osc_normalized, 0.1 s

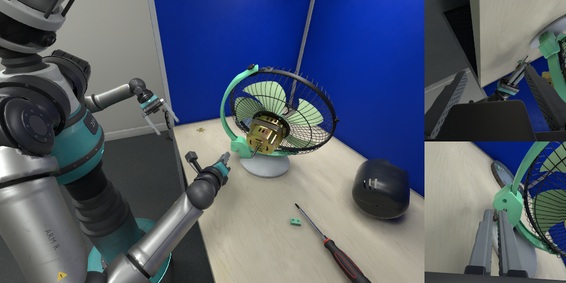R 439 -33 75, 57 78 -25, 69 -30 66, 6. L 273 200 98, 39 -75 -53, 89 17 42, 80. Camera 256 -515 507, 22 78 -58, 95 -30 -3

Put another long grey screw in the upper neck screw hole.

[0.044, 0.025, 0.003, -0.007, -0.023, -0.019, 0.99, 0.000, 0.000, 0.000, 0.000, 0.000, 0.000, -1.00]
